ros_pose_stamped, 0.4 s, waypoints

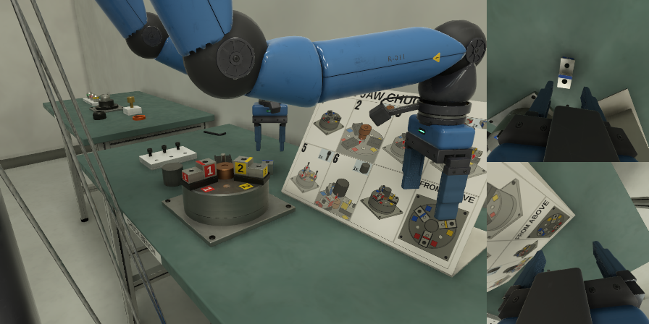R 525 -338 140, 0 0 -100, -47 -88 0, 94. L 564 161 82, 0 0 -100, 80 -61 0, 56. Base. Camera 22 -628 398, 46 81 -35, 86 -51 -3
right_pose: {position: {x: 0.5251, y: -0.3382, z: 0.1402}, orientation: {x: -0.970, y: 0.242, z: 0.000, w: 0.002}}
right_gripper: {position: 0.0940}
left_pose: {position: {x: 0.5640, y: 0.1605, z: 0.0824}, orientation: {x: -0.896, y: -0.444, z: 0.001, w: 0.002}}
left_gripper: {position: 0.0559}
base: {forward: 0.0000, left: 0.0000, turn_left: 0.000}

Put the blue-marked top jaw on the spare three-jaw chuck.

right_pose: {position: {x: 0.5236, y: -0.3343, z: 0.1426}, orientation: {x: -0.970, y: 0.242, z: -0.001, w: 0.000}}
left_pose: {position: {x: 0.5627, y: 0.1641, z: 0.0825}, orientation: {x: -0.896, y: -0.444, z: 0.001, w: -0.001}}
base: {forward: 0.0020, left: -0.0058, turn_left: 0.008}
